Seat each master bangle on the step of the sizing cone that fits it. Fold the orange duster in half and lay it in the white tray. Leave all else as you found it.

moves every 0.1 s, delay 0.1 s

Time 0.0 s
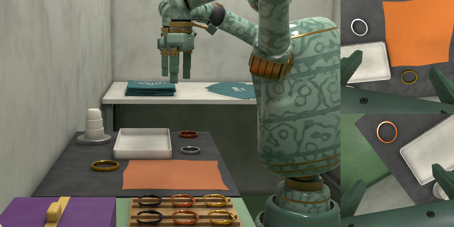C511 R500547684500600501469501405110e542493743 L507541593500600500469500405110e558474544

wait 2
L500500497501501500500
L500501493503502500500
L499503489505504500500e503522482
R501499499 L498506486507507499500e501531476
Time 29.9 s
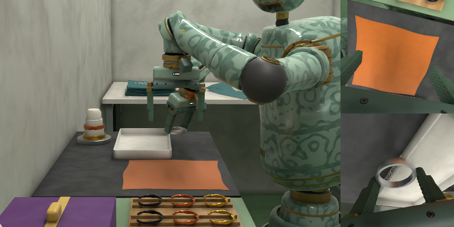C511 R502585635472591531426500433060e507508683 L503560548500600500400500498110e546528495

R449483521
R449484522
R450483522
R450483522
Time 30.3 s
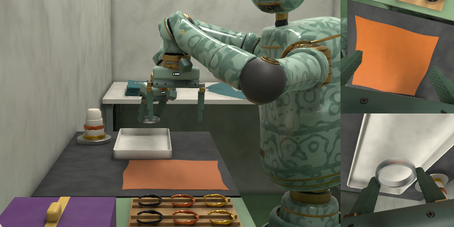C511 R480579644472591531426501433060e509504694 L503560548500600500400500498110e545528495

R449484521
R449485521
R450486521
R449489521
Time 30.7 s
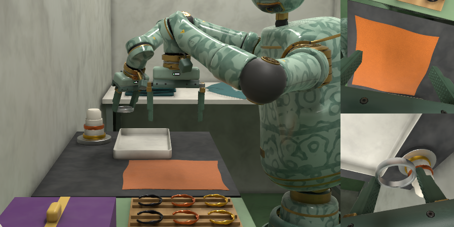C511 R461573652473591531426501433060e510503696 L503560548500600500400500498110e545528495

R450493520
R454497519
R465499514
R478500509
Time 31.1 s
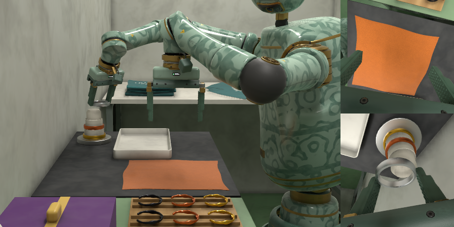C511 R439570661473591531426501433060e508507692 L503560548500600500400500498110e545528495

R490500503
hold
hold
hold
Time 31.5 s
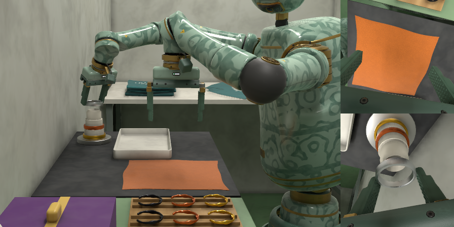C511 R433570663472591531426500433060e507509689 L503560548500600500400500498110e545528495

R501505500
R501510500
R500515500
R500517500
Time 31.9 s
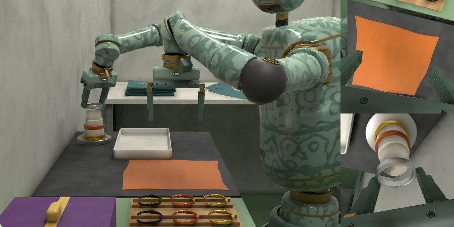C511 R433573663472591531426500433060e507510689 L503560548500600500400500498110e545528495

R501518500
R501517500
R501512500
R501506500
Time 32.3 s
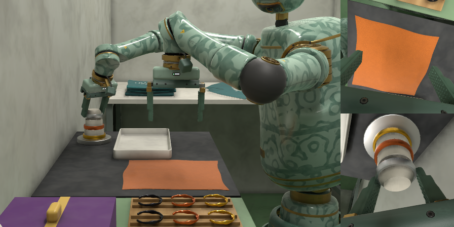C511 R433580663472591531426500433060e506514689 L503560548500600500400500498110e545528495

R500501500
hold
hold
hold
R501500500500500500520
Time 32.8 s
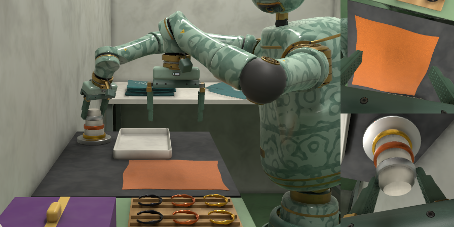C511 R433581663472591531426500433060e506516688 L503560548500600500400500498110e545528495

hold
hold
hold
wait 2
R506487495499502500500 L501501500
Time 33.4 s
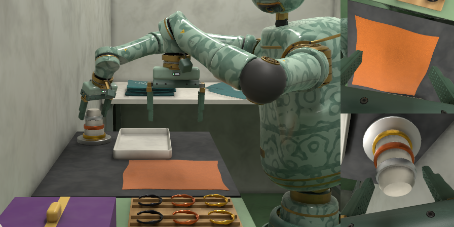C511 R433582663472591531426500433080e506516688 L503560548500600500400500498110e545528495

R512476489497504499495 L501504500500500500493
R522478478496507499500 L501507500
R531490470495509498493 L500511500500500500491
R537502464494510497500 L500516499
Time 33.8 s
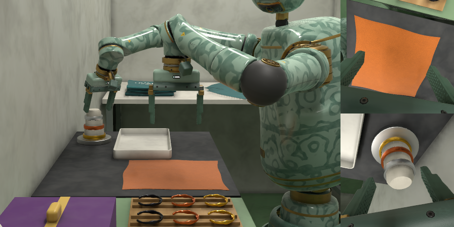C511 R438575658474592530422498437075e507511688 L503562548500600500400500498103e546530494

R540508462493511497493e498505496 L500520499500500500489
R542512460493512497500e498508494 L500523499
R541512460493512497493 L500525500500500501489
R541512460493512496500 L501527500
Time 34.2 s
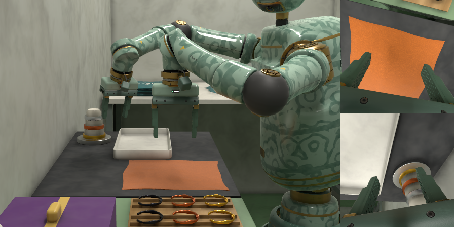C511 R455577643482595525413496451061e507511687 L503570548500600500400500498083e547535494

R541512460492512496494 L500527499500500500490
R541512460492512497500 L500526499
R541512460493511497497 L500525500500500500492
R540514460493511497500 L501522500
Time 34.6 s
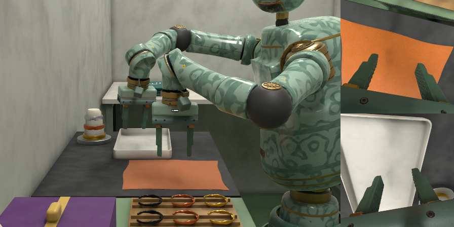C511 R474583623491598516405496470045e506515682 L503584548500600500400500498054e549541494

R540515461493512497500 L501520499500500500494
R539517462493512497500 L500517500
R538518463493511497500 L500514500500500501497
R533516467494510497500 L500511500
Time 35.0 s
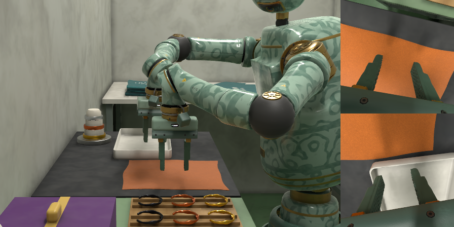C511 R491590607497600507401498487045e505522675 L502592548500600500400500499045e550546495

R527513473495508498500 L501509500500499500500
R518509482496505499500e501516492 L501506500
R511505489497503499500 L500503500
R506502496
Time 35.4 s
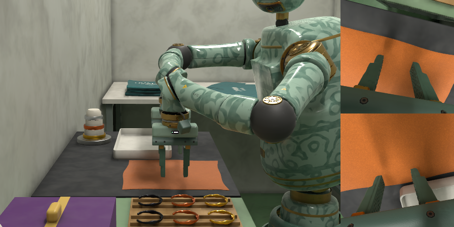C511 R501595597500600501400500497045e506530668 L503596547500600500400500498045e551548495

R502500499
hold
L501500500
R501500500
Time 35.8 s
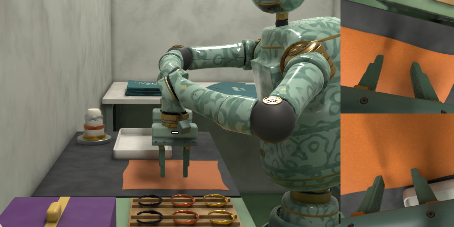C511 R502596596500600500400500498045e506531668 L502596547500600500400500498045e551549495

R502503501500501500500 L502503501
R504507502 L503506503500501500500
R505510504 L504511505
R505512504500501501500 L504512505500501500500
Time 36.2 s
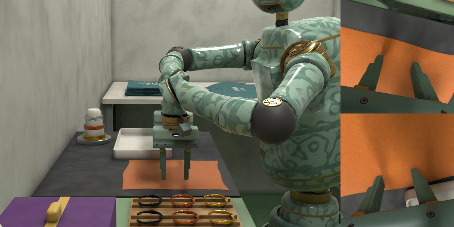C511 R503598596500600500400500499045e506532668 L503598548500600500400500499045e551549495

R504512502 L503511503
R503510501 L502509502
R501506500 L501506501
R500503500 L501506500500500500497
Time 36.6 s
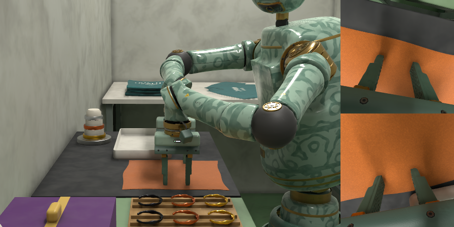C511 R504602597499600500400499499045e506535669 L504601549500600500400500499045e552552495

R500503500500500499497
hold
hold
hold
hold
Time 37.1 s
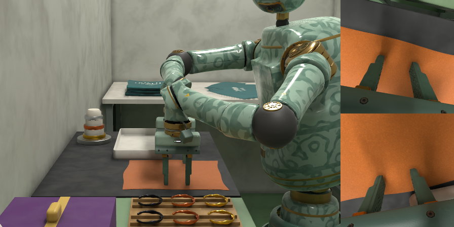C511 R504602597500600500400500500042e506535669 L504601549500600500400500499043e552552495

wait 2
L500504500
R499502500500500500497 L500503501500500500497
L500502501500500500497
R500502500500500500497 L500502500500500500497
hold
R500502500500500500497 L500502500500500500497
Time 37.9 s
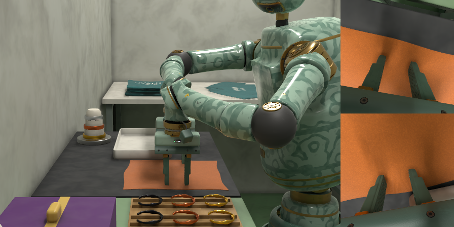C511 R504602597500600500400500500038e506535669 L504601549500600500400500499039e552552495

hold
R500502500500500500497 L500502500500500500497
hold
R500502500500500500497 L500503500500501500497
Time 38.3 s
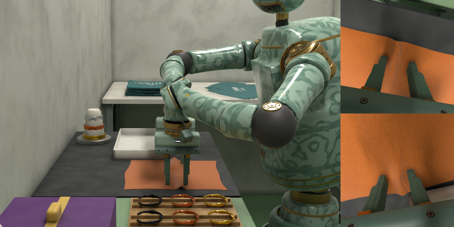C511 R504602597500600500400500500033e506535669 L504601549500600500400500499034e552552495

hold
R500502500500500500497 L500502500500500500497
hold
R500502500500499500497 L500502500500500500497
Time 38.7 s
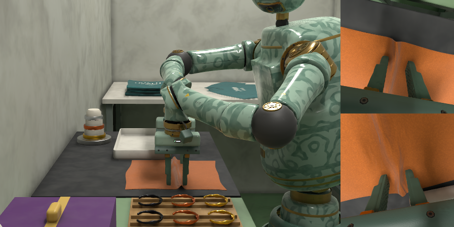C511 R504602597500600500400500500028e506535669 L504601549500600500400500499029e552552495

hold
R499502500500500500497 L500502500500500500497
hold
R500502500500500500497 L500503500500500500497
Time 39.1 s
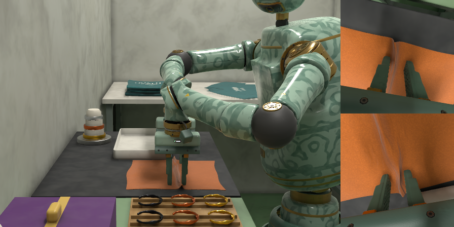C511 R504602597500600500400500499023e506535669 L504601549500600500400500499024e552552495

hold
R500502500500500500497 L500502500500500500497
hold
R500502500500500500497 L500502500500500500497
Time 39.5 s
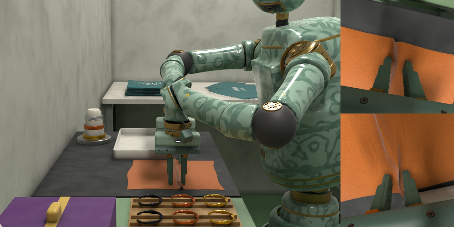C511 R504602597500600500400500500018e506535669 L504601549500600500400500499020e552552495

hold
R500502500500500500497 L500503500500500500497
hold
R499502500500500500497 L500502500500500500497
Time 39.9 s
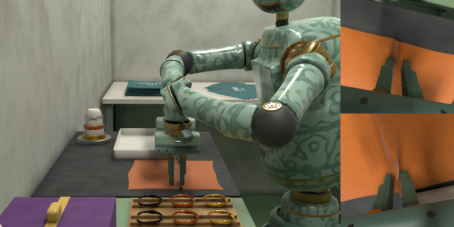C511 R504602597500600500400500500014e506535669 L504601549500600500400500499015e552552495

hold
R499503501500500500497 L500502500500500500497
hold
R500502501500500500497 L499502500500500500497
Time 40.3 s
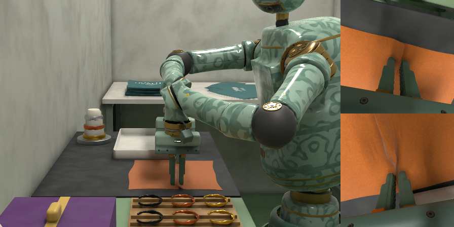C511 R504602597500600500400500500007e506535669 L504601549500600500400500499010e552552495

hold
L499503499499500500497
hold
L499502499
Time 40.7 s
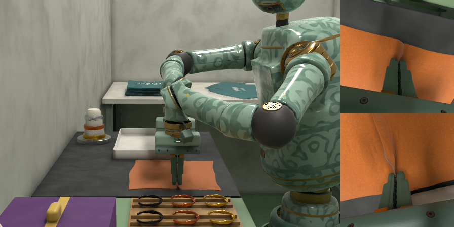C511 R504602597500600500400500500002e506535669 L504601549500600500400500499002e552552495

R501503500
hold
L499502499500500500506
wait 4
R501499500 L499500499500500501500
R501494500 L499496499
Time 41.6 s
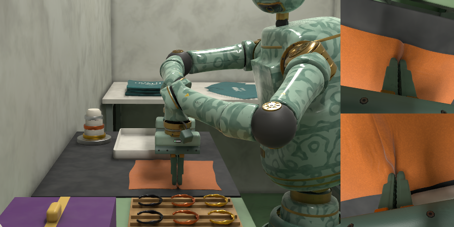C511 R504602597500600500400500500002e506535669 L504601549500600500400500499002e552552495

R502482500 L500485499499501501500
R503470500 L502472500
R504462499 L504462502500500500500
R504457499 L504457502
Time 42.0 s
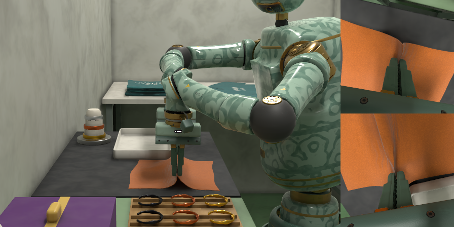C511 R505593597500600500400500500002e506531669 L505593549499600499400499500002e551548495

R506456500 L505455502
R507456502 L507456504
R510457504 L510457506
R512459508500499500500 L512459509
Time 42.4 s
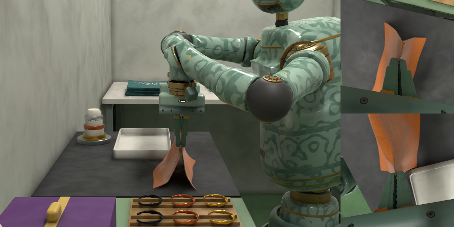C511 R507575597500600500400500500002e506519670 L507574550499600500400499500002e549538493

R511466516 L511466516
R508474525 L509475525
R504485536e499496534 L505486537
R502494545e500501543 L503494546500499500500
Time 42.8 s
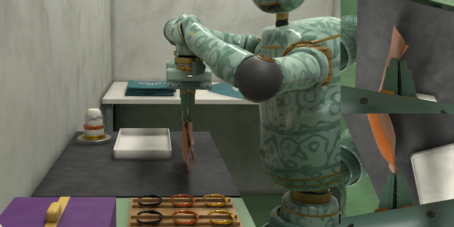C511 R511561605500600500400500499002e507509676 L511561558499600499400499499002e544528496

R500500550500499500500 L502499551501499500500
R500502552 L501501552e464499537
R500503552 L501502552501499500500e465500541
R499503552501499499500 L501502552e468498544
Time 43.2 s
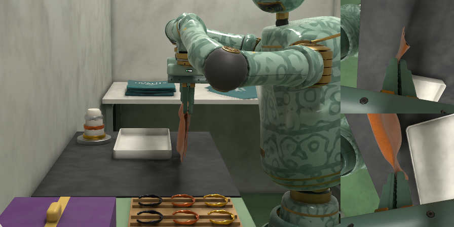C511 R511561626499600499400499498002e508510697 L512561580500600499400499498002e528524509

R499503552 L501502552e472497545
R499503551501499500500 L501502551e476498546
R498505548501499501500 L499504548501499501500e481500543
R497508544501500502500 L498507544501499502500e485504540
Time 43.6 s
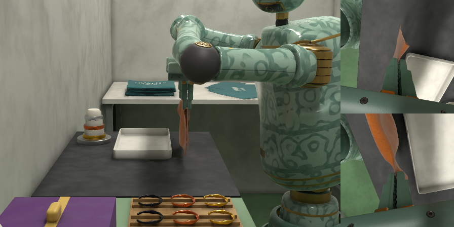C511 R510562648500600500400500497002e515511718 L512562601499600499400499498002e516523529

R496510540501500502500 L496510540501500503500e488508538
R494511537500500502500 L494512536501500503500e491511535
R490513531500500503500 L490513531501500503500e494513530
R486515525501500503500 L485515525501500503500
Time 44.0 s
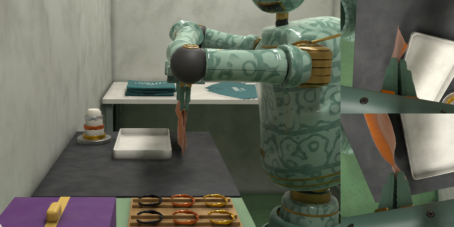C511 R508567664497600499400497497002e526514734 L510567618496600499400496497002e511525546

R479517516501500504500 L478518515501500504500
R473519508500500504500 L472520507500500504500
R469521502500500504500 L468522501500500504500
R469522500500500504500 L467523499500500505500e503529502
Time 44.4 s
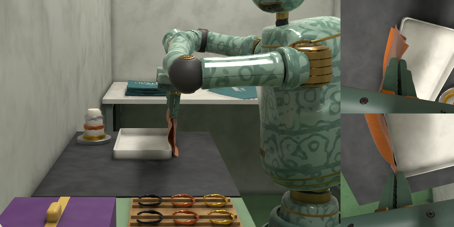C511 R500573670492600499400492496002e530518738 L502573624492600499400492497002e510532553

R469522499500500504500 L468524497500500505500
R471523499500500505500 L470524497500500504500
R472523498500500505500 L471524497500500504500
R473522498500500504500 L472524497500500505500
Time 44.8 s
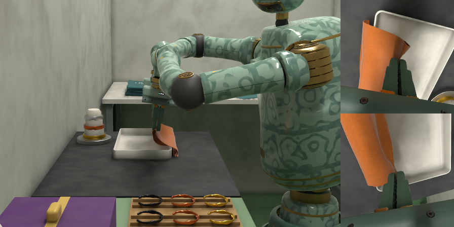C511 R485585670486599500401486496002e526523735 L487584624486599499401486497002e511543555

R475520498500500504500 L473522497500500504500
R477519499 L475519497500500503500
R479516499500501503500 L477517497500500503500
R480513499 L480515497500500503500
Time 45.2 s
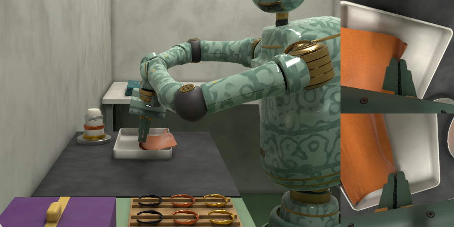C511 R475593670482598500402482496002e523527731 L476593623482598499402482497002e513550558

R482511499499500502500 L482513497
R485509499 L484510497500500502500
R489506499500500502500 L488507498e503508504
R494503499 L493505499
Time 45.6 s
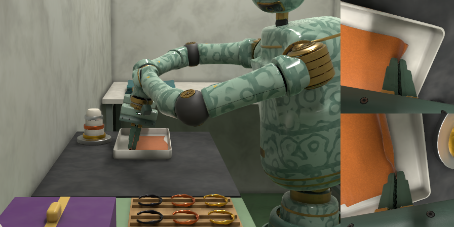C511 R468598669481598499402480497002e520531728 L469598623479598499402479497002e514554560

R498501500
R499500500
R500500500
L500500499
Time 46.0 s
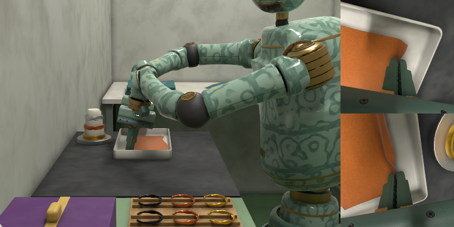C511 R466599669479598499402479497002e520531727 L468599623479598499402479497002e515555561

R501500500500500500514 L500500499500500500514
hold
hold
L501499500
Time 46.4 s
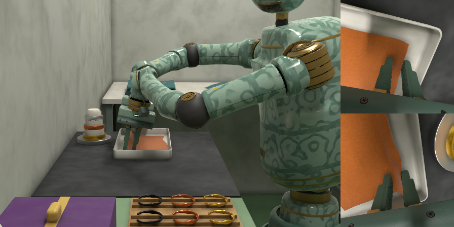C511 R466599669479598499402479497016e520531727 L468599622479598499402479497016e515556561

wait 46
R500498500
R501495500 L501496500
R502491500 L502491500
R505484500 L504483500
R507477500500500500515 L507476500500500500515
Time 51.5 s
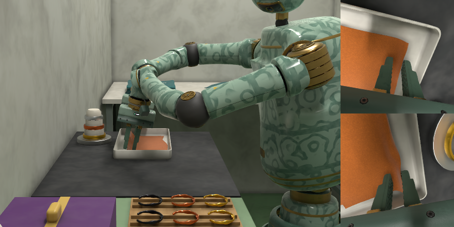C511 R466598669479598499402479497016e520530728 L468598623479598499402479497016e514555560

R512472500 L511471501
R516469500500500500531 L515469501500500500534
R521466500 L521466501
R524465501500500500518 L525465501500500500518
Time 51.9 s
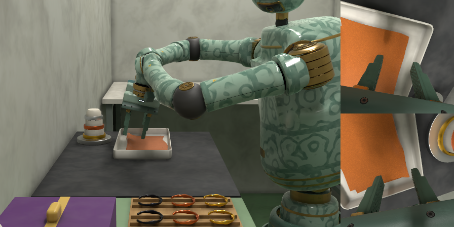C511 R471586669479598499402479497056e522525730 L472586623479598499402479497056e512548558

R524468501 L524468501
R521474500500500499506 L520474500500500500506
R514482500 L514481500
R509488500 L509489500
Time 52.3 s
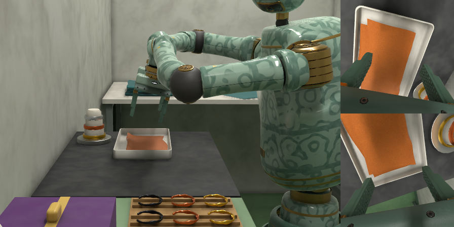C511 R480573670479598499402479497080e526518734 L482573623478598499403478497080e510537555

R504494500500500500500 L505495501
L502498500
hold
L500499500
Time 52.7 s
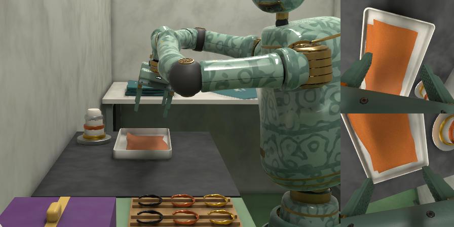C511 R482570670479598499402479497080e527517735 L484570623478598499402478497080e510534555

R501500500
hold
hold
hold
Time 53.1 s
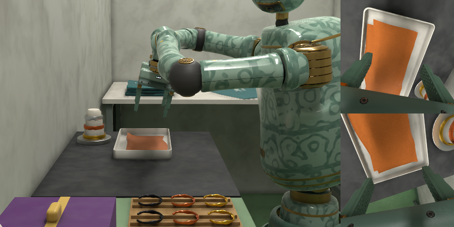C511 R482570670479598499402479497080e527517735 L484570623478598499402478497080e510534555

hold
hold
hold
hold
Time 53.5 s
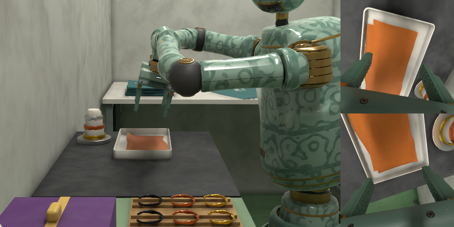C511 R483570670479598499402479497080e527517735 L484570623478598499402478497080e510534555

done
